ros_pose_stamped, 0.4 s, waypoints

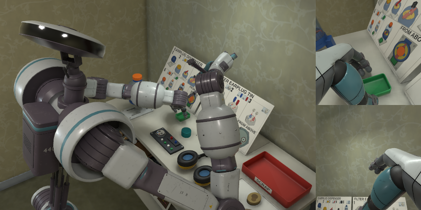R 641 -70 561, 39 74 -55, 89 -15 43, 119, tips 21 -14 152, 30 130 154, 6 130 155. L 781 273 53, 39 -3 -92, -5 -100 1, 61, tips 21 -17 153, 34 -99 155, 9 -99 155. Camera -253 -874 1193, 49 65 -58, 80 -60 0
right_pose: {position: {x: 0.6412, y: -0.0703, z: 0.5606}, orientation: {x: -0.606, y: -0.638, z: -0.458, w: 0.126}}
right_gripper: {position: 0.1190}
right_thumb: {thumb_x: 0.0213, thumb_y: -0.0136, thumb_z: 0.1519}
right_index: {index_x: 0.0299, index_y: 0.1296, index_z: 0.1536}
right_middle: {middle_x: 0.0058, middle_y: 0.1303, middle_z: 0.1545}
left_pose: {position: {x: 0.7813, y: 0.2729, z: 0.0530}, orientation: {x: 0.980, y: -0.025, z: 0.197, w: 0.009}}
left_gripper: {position: 0.0612}
left_thumb: {thumb_x: 0.0214, thumb_y: -0.0174, thumb_z: 0.1532}
left_index: {index_x: 0.0337, index_y: -0.0987, index_z: 0.1546}
left_middle: {middle_x: 0.0090, middle_y: -0.0993, middle_z: 0.1546}

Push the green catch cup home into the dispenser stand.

right_pose: {position: {x: 0.6413, y: -0.0701, z: 0.5605}, orientation: {x: -0.606, y: -0.638, z: -0.458, w: 0.126}}
right_thumb: {thumb_x: 0.0212, thumb_y: -0.0135, thumb_z: 0.1519}
right_index: {index_x: 0.0300, index_y: 0.1295, index_z: 0.1536}
right_middle: {middle_x: 0.0057, middle_y: 0.1302, middle_z: 0.1545}
left_pose: {position: {x: 0.7867, y: 0.2734, z: 0.0280}, orientation: {x: 0.979, y: -0.030, z: 0.200, w: 0.006}}
left_gripper: {position: 0.0611}
left_thumb: {thumb_x: 0.0216, thumb_y: -0.0171, thumb_z: 0.1532}
left_index: {index_x: 0.0338, index_y: -0.0990, index_z: 0.1546}
left_middle: {middle_x: 0.0090, middle_y: -0.0999, middle_z: 0.1545}
